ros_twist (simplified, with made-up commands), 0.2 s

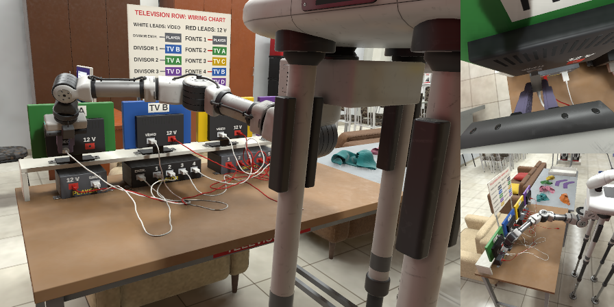R 844 440 179, 50 0 -87, 0 -100 1, 20. Base. Camera -395 611 467, 82 -52 -25, -53 -85 3

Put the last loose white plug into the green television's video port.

twist: {linear: {x: 0.033, y: 0.000, z: 0.001}, angular: {x: 0.01, y: -0.04, z: 0.00}}
gripper: {position: 0.000}
cmd_vel: {linear: {x: 0.000, y: 0.000}, angular: {z: 0.00}}
